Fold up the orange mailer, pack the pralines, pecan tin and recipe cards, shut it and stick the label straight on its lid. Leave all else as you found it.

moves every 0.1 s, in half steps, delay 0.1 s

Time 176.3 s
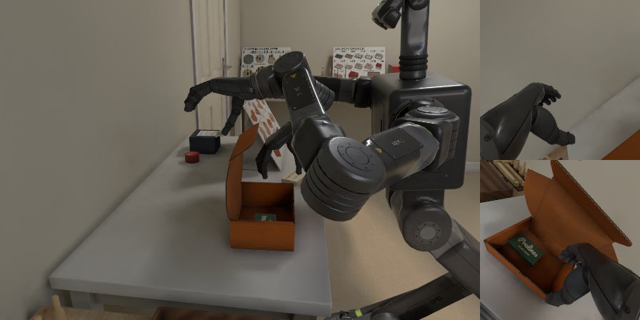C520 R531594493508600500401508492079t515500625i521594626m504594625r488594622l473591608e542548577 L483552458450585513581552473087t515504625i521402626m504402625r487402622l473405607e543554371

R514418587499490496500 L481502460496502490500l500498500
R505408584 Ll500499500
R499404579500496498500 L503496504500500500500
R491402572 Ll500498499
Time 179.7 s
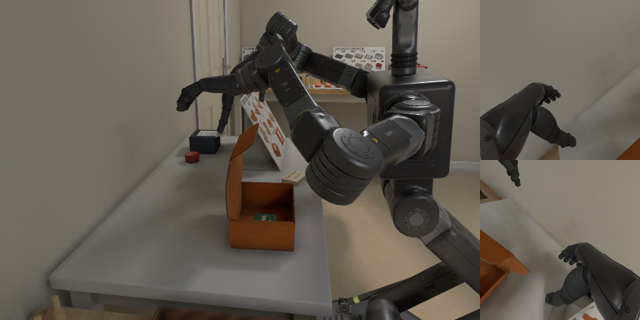C520 R507554539500600500400500504079t515500625i521594626m504594625r488594622l473591608e557531613 L480553480456589514582546468088t515505625i521401626m504401625r487401622l473403606e543554400

B504431482
B505429481
B505429481
B505432482
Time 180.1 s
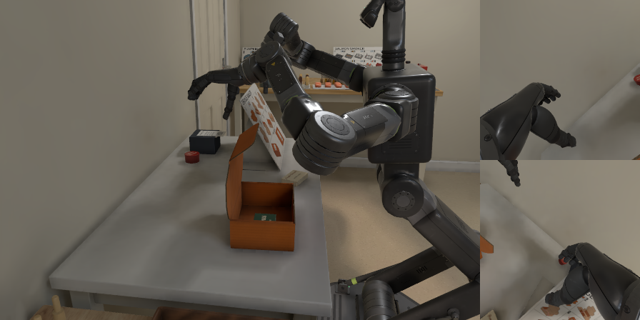C520 R513554573500600500400500509079t515500625i521594626m504594625r488594622l473591608e566531645 L483553516456589516581546463088t515505625i521401626m504401625r487401622l473403606e542554433

B504438483
B504443485
B504451487
B503460489
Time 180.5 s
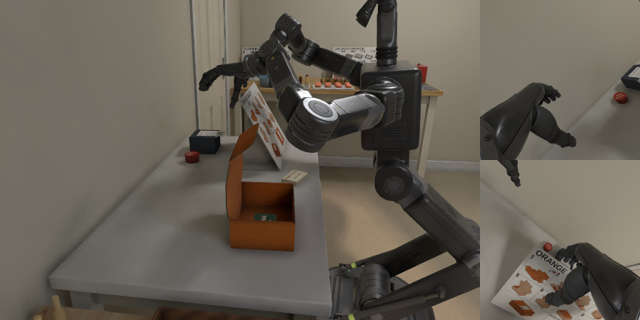C520 R520554603500600500401500514079t515500625i521594626m504594625r488594622l473591608e576531670 L487553547457589518579546460088t515505625i521401626m504401625r487401622l473403606e542554460

B502471492
B501482495
B501493498
hold
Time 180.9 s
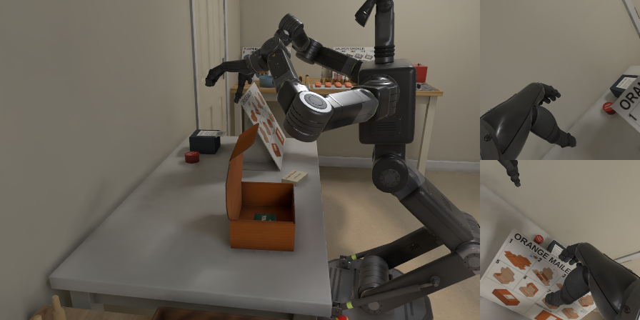C520 R524554616500600500401500516079t515500625i521594626m504594625r488594622l473591608e579531680 L490553562458589519578546458088t515505625i521401626m504401625r487401622l473403606e542554469

hold
hold
hold
L500492506499502498500
